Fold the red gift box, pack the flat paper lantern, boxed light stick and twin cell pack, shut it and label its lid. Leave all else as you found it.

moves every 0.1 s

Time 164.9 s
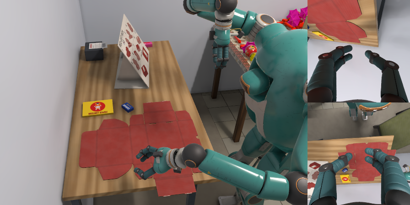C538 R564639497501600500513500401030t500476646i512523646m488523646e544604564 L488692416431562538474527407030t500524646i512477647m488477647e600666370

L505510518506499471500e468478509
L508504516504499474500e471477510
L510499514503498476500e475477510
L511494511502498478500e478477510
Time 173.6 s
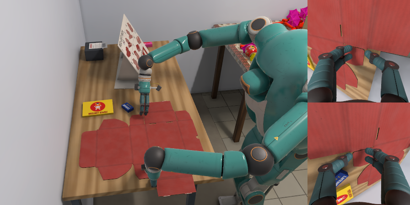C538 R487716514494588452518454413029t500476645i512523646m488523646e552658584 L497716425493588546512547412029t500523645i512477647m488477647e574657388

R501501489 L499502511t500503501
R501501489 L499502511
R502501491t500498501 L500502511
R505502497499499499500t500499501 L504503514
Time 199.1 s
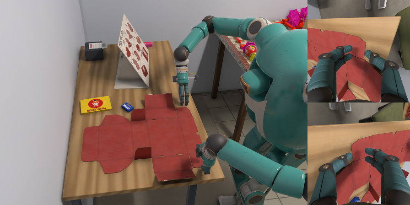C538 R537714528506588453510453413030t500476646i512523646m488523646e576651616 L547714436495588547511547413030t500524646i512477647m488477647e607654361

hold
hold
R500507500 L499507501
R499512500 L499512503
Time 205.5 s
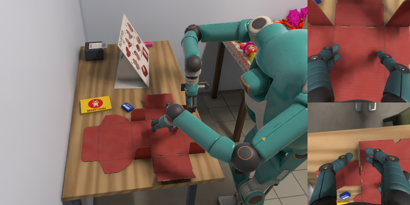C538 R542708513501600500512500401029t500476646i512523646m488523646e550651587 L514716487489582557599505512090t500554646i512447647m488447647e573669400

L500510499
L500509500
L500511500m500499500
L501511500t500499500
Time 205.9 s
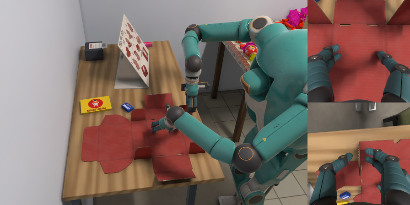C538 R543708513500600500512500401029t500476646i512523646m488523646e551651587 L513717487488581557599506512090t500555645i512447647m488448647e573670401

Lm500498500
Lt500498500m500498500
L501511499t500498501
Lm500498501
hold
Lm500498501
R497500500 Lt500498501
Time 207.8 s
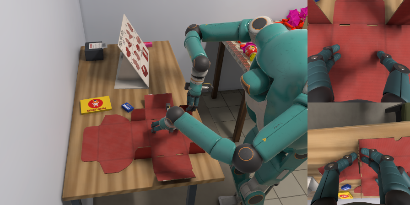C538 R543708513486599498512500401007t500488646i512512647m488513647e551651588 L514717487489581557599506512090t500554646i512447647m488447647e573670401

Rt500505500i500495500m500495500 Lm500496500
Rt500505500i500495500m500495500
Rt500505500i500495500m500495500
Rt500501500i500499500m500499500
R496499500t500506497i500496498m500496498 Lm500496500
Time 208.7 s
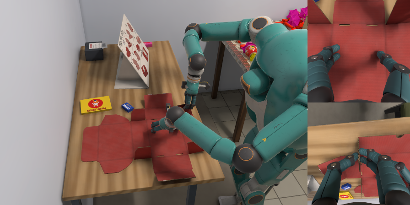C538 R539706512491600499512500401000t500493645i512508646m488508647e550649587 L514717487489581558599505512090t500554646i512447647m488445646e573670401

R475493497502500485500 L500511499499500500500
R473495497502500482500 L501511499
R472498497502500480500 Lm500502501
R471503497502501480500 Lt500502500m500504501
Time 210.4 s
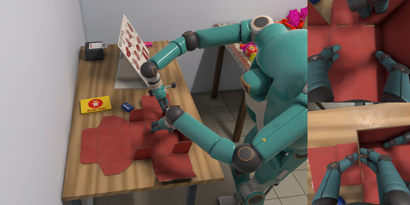C538 R517708509537593504511500401000t500493645i512508646m488509647e543649564 L513717487488581558599505512088t500551645i512449647m488443646e573670401

R503505501t500498500i500502500m500503500
R497502501500500502500t500497500i500504500m500504500 Li500499499
R489501500499500506500t500491500i500508500m500508500 Lt500502500m500503500
R481501498499500510500t500485500i500513500m500512500 Li500499500
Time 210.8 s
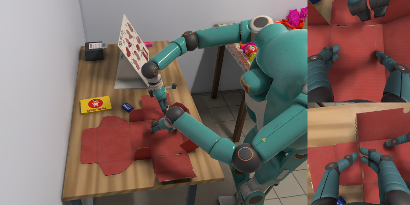C538 R516709510534594504511500401008t500488645i512513646m488514647e543650565 L513717487488581558599506513088t500551645i512448646m488443646e573670401

R476500497498500515500
R473500497498499516500t500492501e499491505
R471500498498499515500m500503500
R470500497499500513500
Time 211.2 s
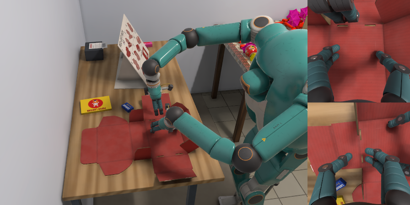C538 R504709508512599501512500401031t500475646i512523646m488523647e542646566 L513717487488581558599505512089t500552645i512448647m488443646e573670401

R470500497499500510500
R469500496499500508500
R469501496499500507500
R469501496499500507500
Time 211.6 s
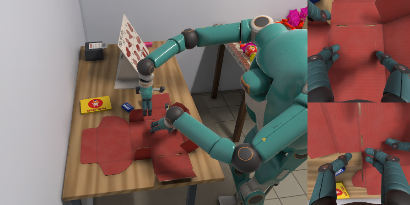C538 R490708507499600500512500401032t500475646i512523646m488524647e541645561 L513717487488581558599505512089t500552645i512448647m488443646e573670401

R469501497499500507500
R476500498500500505500i500501501
R489500499500500503500
hold
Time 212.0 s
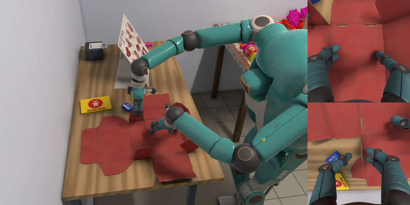C538 R480708506492600499512500401032t500475646i512524647m488524647e541645555 L513717487488581558599505512089t500552645i512448647m488443646e573670401

hold
hold
hold
hold
R500503499
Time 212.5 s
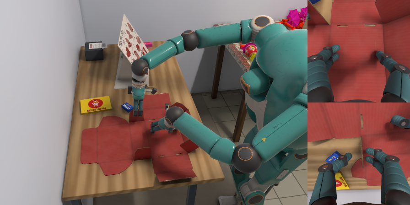C538 R480708506491600499512500401032t500475646i512524647m488524647e541645556 L513717487488581558599505512089t500552645i512448647m488443646e573670401

hold
hold
hold
R498501499500499499500t500506500i500494500m500495500
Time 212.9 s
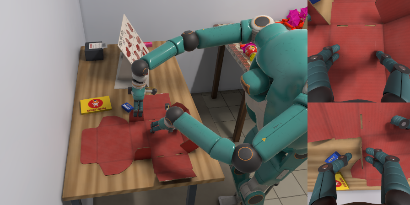C538 R481709505492600499512500401032t500475646i512524647m488524647e541645556 L513717487488581558599505512089t500552645i512448647m488443646e573670401

R497501497
R496500496500498498500t500506500i500494500m500495500
R495500497500498498500t500506500i500494500m500495500
R496501496501498498500t500506500i500494500m500495500
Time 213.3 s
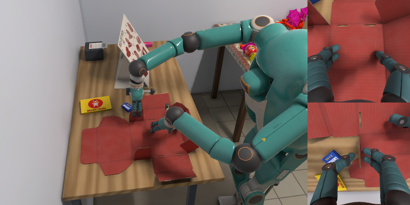C538 R479709504494600499514499401017t500483646i512517647m488517647e541645551 L513717487488581558599505512089t500552645i512448647m488443646e573670401

R496501497501498499500t500506500i500494500m500495500
Rt500506500i500494500m500495500
Rt500506500i500494500m500495500
Rt500506500i500494500m500495500
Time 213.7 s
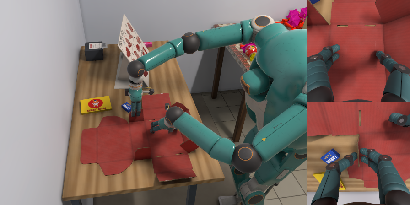C538 R478709503495600499516500401003t500490646i512510647m488511647e541644548 L513717487488581558599505512089t500552645i512448647m488443646e573670401

R499501500t500505500i500494500m500495500
Rt500501499i500498499m500495500
R500501499t500502499i500497499m500497500
R502499500t500508496i500493497m500496498
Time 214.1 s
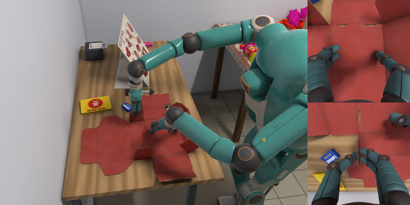C538 R478709503495600499516500401000t500491646i512508648m488508647e541644548 L513717487488581558599505512089t500552645i512448647m488443646e573670401

R505496501t500514493i500489495m500493496
R507494501t500518491i500486493m500490494
R509493501500500501500i500486494
R512492502499500504500t500516492
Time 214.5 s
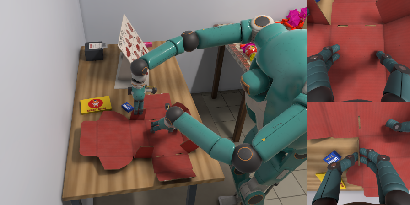C538 R482707504493600499516500401000t500493645i512508648m488508646e541644553 L513717487489581558599506512089t500553645i512448647m488444646e573670401

R514491502498500507500i500485493m500490496
R517492502498500509500e503496533
R518493501498500509500
R519495501498500509500
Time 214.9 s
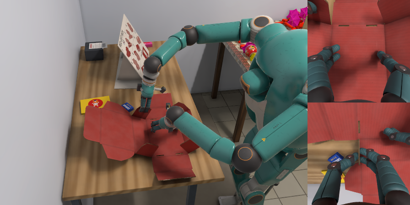C538 R489704505479598497515500401000t500493646i512508648m488507646e542644567 L513717487488581558599507511091t500555645i512448647m488446646e573670401

R520498502498500509500
R521500502498499509500
R520502501498499509500
R519504500498499506500
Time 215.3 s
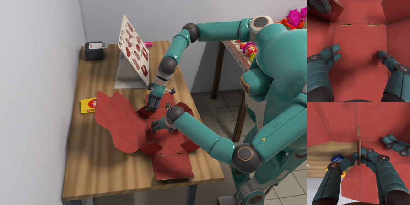C538 R496705507465593494516500401000t500493646i512508648m488507645e545645577 L514717487489581558599506511093t500558644i512448647m488447646e573670401

R518506500499500503500
R516508500m500492497
R514509500
R511510500
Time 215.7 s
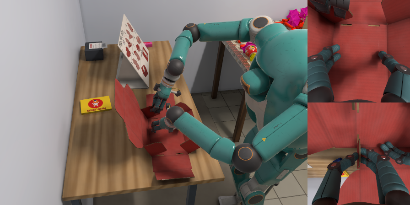C538 R501707507462592494515500401000t500493646i512509648m488507645e547647581 L514717487489581558599506511093t500558644i512448647m488447646e573670401

R509511501
R509513501500499500500i500483492m500493498
R508514500500499502500
R505512500
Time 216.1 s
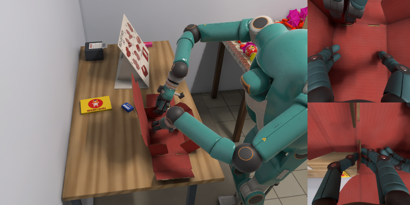C538 R504710507459591493516500401000t500494645i512509649m488507646e548649582 L514717487489581558599506511093t500557644i512448647m488447646e573670401

hold
Rt500514494i500481491m500492497
hold
L499509496t500497501m500499501
L498499495499497499500t500502503i500495501m500494502
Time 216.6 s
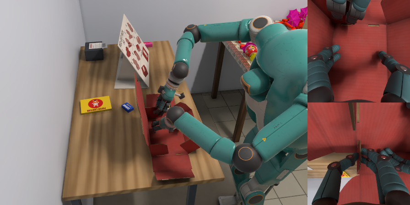C538 R505710507459591493516500401000t500494645i512509649m488507646e548649583 L514717487489581558599506511093t500557644i512448647m488447646e573670401

L497486492500496500500t500511502i500489501m500488501
L499468485503496501500t500516501i500481500m500486501
L503456478506498501500i500487500m500486500
L507456471509499502500t500505500i500491499m500491499
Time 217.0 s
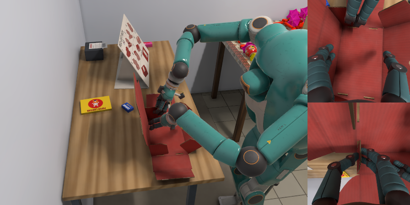C538 R504710507459591493516500401000t500494645i512509648m488507646e548649583 L514705481485578560599506516124t500572647i512430647m488430647e575667393

L509462467511500502500t500504499e523491464
Ri500481490 L510472461513501503500
L509483456515502503500t500502499
L509496451517502503500
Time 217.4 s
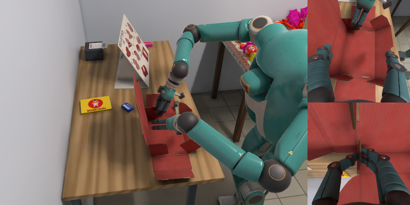C538 R504710507459591493516500401000t500494645i512509648m488507646e548649583 L518692465482565574598508516126t500575646i512427647m488426647e588665378

L508505449517502504500
L506513454514502505500
L504519462509501505500
L502528475502500504500
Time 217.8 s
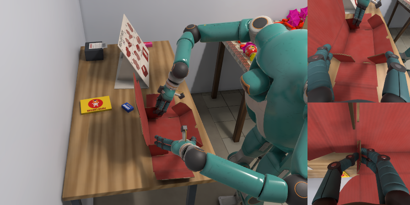C538 R504710507459591493516500401000t500494645i512509648m488507646e548649583 L521695445480548586598512516126t500575645i512427647m488426647e604673372

L501532485496500504500
Rt500513494i500480490m500493498 L499522493
L499508498498500500500
hold
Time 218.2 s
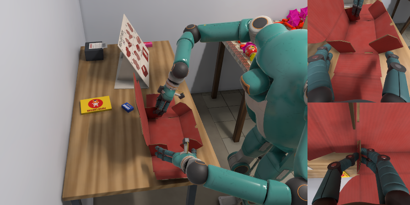C538 R504710507459591493516500401000t500494645i512509648m488507646e548649583 L521704441478550584597517516126t500575645i512427647m488426647e606676372

L500501500
Li500499500
Lt500504498i500495498m500495498
Lt500514492i500486493m500486493
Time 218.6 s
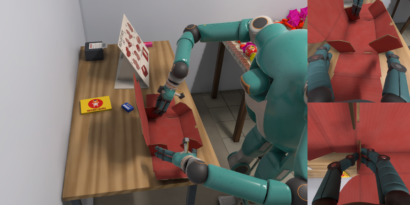C538 R504710507459591493516500401000t500494645i512509648m488507646e548649583 L521704441478550584597517516126t500578644i512423646m488424645e606675372

Lt500522485i500478486m500477486
Ri500479489m500493497 Lt500522483i500477484m500477484
hold
hold
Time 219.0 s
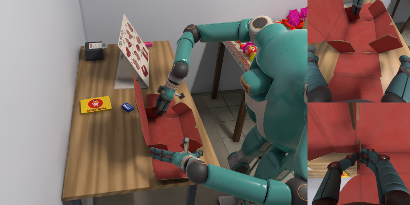C538 R504710507459591493516500401000t500494645i512509648m488507646e548649583 L521704441478550584597516516126t500601627i512400630m488400630e606675372

hold
hold
R501508500 L499504503500501500500
R502509500 L498508507500502500500
R503510500 L497512511500503500500
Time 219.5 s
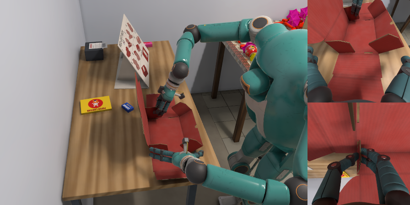C538 R505710507459591493516500401000t500494645i512509648m488507646e548649583 L521706442479550584598517514126t500602626i512398629m488400630e605676373

R503510500 L497514513500504500500
R503510500 L497516513500503500500
R503510500 L498518512500503500500
L498518510
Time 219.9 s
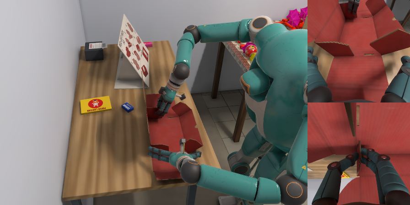C538 R506712507459591493515500401000t500494645i512509648m488507646e548650583 L520712448483550585598517509126t500602626i512398629m488400630e602680378

L498517508
L499513509
R501506499i500478488m500494498 L500508510
R501506498 L499503511
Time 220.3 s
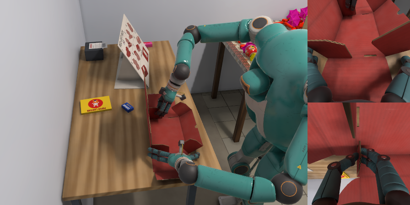C538 R506712507459591493515500401000t500494645i512509648m488507646e548650583 L519718452483550585598517509126t500602626i512397628m488400630e601683381

L499501511
R500506498 L499501508
hold
hold
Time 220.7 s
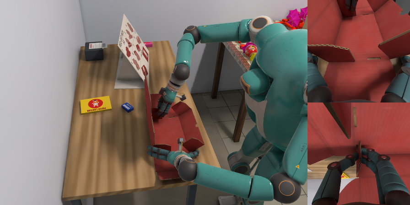C538 R506712507459591494515500401000t500493645i512509648m488506646e548651582 L519718454483550585598517510126t500602626i512397628m488400630e600683382

Lt500499500
Lt500495503m500505503
L500500503501501500500t500488510m500513508
L499500505502501499500t500488510m500513508
Rt500513495m500495499 L498499505502502499500t500489510m500512508
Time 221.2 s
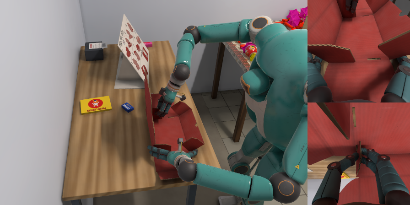C538 R506712507459591494515500401000t500493645i512509648m488506646e548651582 L519718455484548586598515510126t500596631i512397628m488409636e600683383

L497498505502501499500t500498502i500503503m500499500
R501505499 L497497506502501497500t500497501i500505504m500501500
L496496505503501496500t500492505i500512508m500508504
L496495505503500495500t500490506
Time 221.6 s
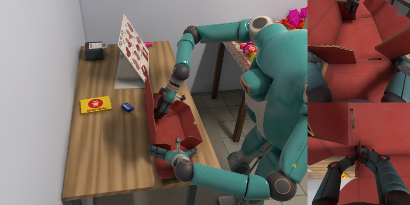C538 R506712507459591494515500401000t500492646i512509648m488505646e548651582 L518717456487546588599511509126t500595632i512402632m488412637e598684384

L497495505503500495500t500489507i500508505m500507504
Rt500514494m500498499 L497495505503500495500t500489507m500506503
L498495505503500495500t500488507m500506503
L498497505502500496500t500488507m500506503
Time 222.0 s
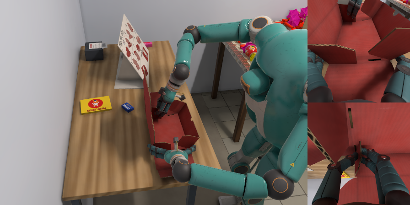C538 R505712507459591494515500401000t500492646i512509648m488505646e548650582 L518715456490543589599505509126t500593633i512405634m488413638e596683386

L498500504t500487508m500507504
L498502504i500504503
L498503503500500499500t500486508m500508505
Li500505503m500509505
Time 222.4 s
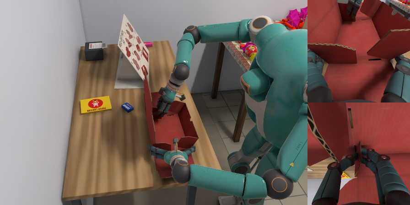C538 R505712507459591494515500401000t500492646i512509648m488506646e548650582 L518716456490543590600505508126t500592634i512406634m488414639e596684386

Lt500485508m500510505
hold
Lt500483509i500505503m500512505
Lt500482509
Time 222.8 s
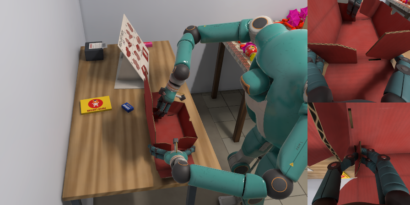C538 R505712507459591494515500401000t500492646i512509648m488506646e548651582 L518716456490544589600505508126t500591635i512408635m488415639e596684386

Lt500481509i500505503m500513505
Lt500481509i500505503m500513506
Lt500480510i500506504m500514507
Lt500480510i500506504m500515507
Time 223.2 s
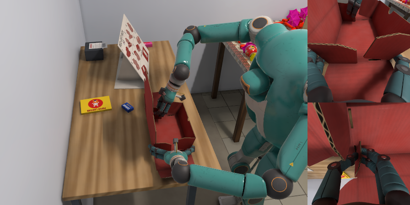C538 R506712507459591494515500401000t500492646i512509648m488506646e548651582 L518716456491544589600505508126t500589636i512409635m488416640e596683386

Lt500479510i500507504m500517507
hold
hold
Lt500479509m500517507
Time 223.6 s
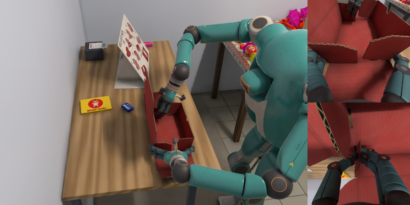C538 R505712507459591494515500401000t500492646i512509648m488505646e548651582 L518716456491544589600505508126t500589636i512411636m488417640e596683386

hold
hold
hold
Rm500499500 Li500504502m500518507
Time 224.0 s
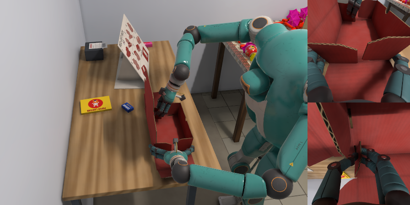C538 R506712507459591494515500401000t500492646i512509648m488505646e548651582 L518716456491544589600505508126t500588637i512411636m488417640e596683386

hold
hold
hold
Lt500482508i500503502
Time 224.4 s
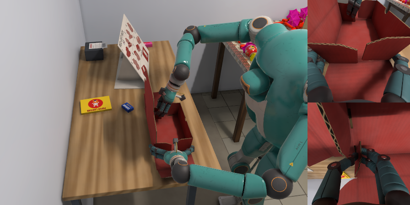C538 R506712507459591494515500401000t500492646i512510648m488506646e548651582 L518716456491544589600505508126t500587637i512411636m488417640e595683386

L499501505501498499500t500492504i500501501m500508504
L501501506t500501500i500499500m500499500e503500497
L502501506500497500500t500501499i500498499m500498499e504500496
Ri500479489 L501500505t500501499i500497499m500498498
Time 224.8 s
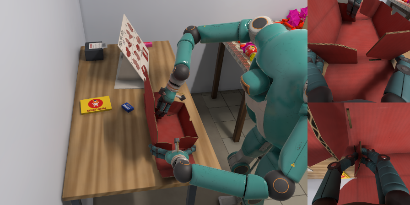C538 R505712507459591494515500401000t500492646i512510648m488506646e548651582 L519717457488544589599506510126t500594633i512408634m488414639e597684385

L501500504500498499500t500500499i500497499m500498498
L501500504501498499500t500505495i500492496m500487493
Ri500478488 L501499503t500507493i500492495m500483490
Lt500507493i500493495m500488493
